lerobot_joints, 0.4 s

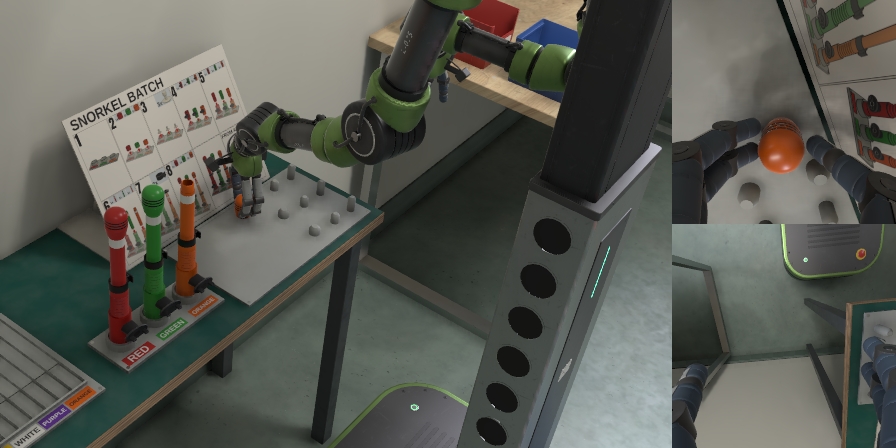R joints -7 -19 112 -40 -97 -87, 334 -260 947, 0 0 -100, 0 100 0, 126, tips 0 -75 146, 12 74 147, -12 74 147. L joints -14 7 59 20 -28 151, 518 96 795, 1 0 -100, 88 -47 1, 38, tips 0 28 146, 12 -28 147, -12 -27 147. Torso joints 815. Base. Camera -468 1309 1984, 42 -67 -62, -80 -60 10
{"right_j1.pos": -6.9, "right_j2.pos": -19.4, "right_j3.pos": 112.4, "right_j4.pos": -39.7, "right_j5.pos": -96.8, "right_j6.pos": -86.7, "right_grip.pos": 100, "right_thumb_x.pos": 0.0, "right_thumb_y.pos": -74.9, "right_thumb_z.pos": 145.6, "right_index_x.pos": 11.5, "right_index_y.pos": 73.7, "right_index_z.pos": 146.7, "right_middle_x.pos": -11.5, "right_middle_y.pos": 73.7, "right_middle_z.pos": 146.7, "left_j1.pos": -13.7, "left_j2.pos": 7.3, "left_j3.pos": 59.3, "left_j4.pos": 19.7, "left_j5.pos": -28.5, "left_j6.pos": 151.4, "left_grip.pos": 30, "left_thumb_x.pos": 0.0, "left_thumb_y.pos": 27.8, "left_thumb_z.pos": 145.7, "left_index_x.pos": 11.5, "left_index_y.pos": -27.7, "left_index_z.pos": 146.7, "left_middle_x.pos": -11.5, "left_middle_y.pos": -27.2, "left_middle_z.pos": 146.7, "t1.pos": 814.8, "forward.pos": 0.0, "left.pos": 0.0, "turn_left.pos": 0.0}

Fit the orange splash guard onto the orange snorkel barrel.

{"right_j1.pos": -6.9, "right_j2.pos": -19.4, "right_j3.pos": 112.4, "right_j4.pos": -39.7, "right_j5.pos": -96.8, "right_j6.pos": -86.7, "right_grip.pos": 100, "right_thumb_x.pos": 0.0, "right_thumb_y.pos": -74.8, "right_thumb_z.pos": 145.6, "right_index_x.pos": 11.5, "right_index_y.pos": 73.6, "right_index_z.pos": 146.8, "right_middle_x.pos": -11.5, "right_middle_y.pos": 73.6, "right_middle_z.pos": 146.8, "left_j1.pos": -12.7, "left_j2.pos": 4.9, "left_j3.pos": 66.1, "left_j4.pos": 19.1, "left_j5.pos": -33.2, "left_j6.pos": 151.3, "left_grip.pos": 12, "left_thumb_x.pos": 0.0, "left_thumb_y.pos": 15.1, "left_thumb_z.pos": 142.7, "left_index_x.pos": 11.5, "left_index_y.pos": -16.4, "left_index_z.pos": 144.7, "left_middle_x.pos": -11.5, "left_middle_y.pos": -16.0, "left_middle_z.pos": 144.7, "t1.pos": 814.9, "forward.pos": 0.1, "left.pos": 0.0, "turn_left.pos": 0.0}
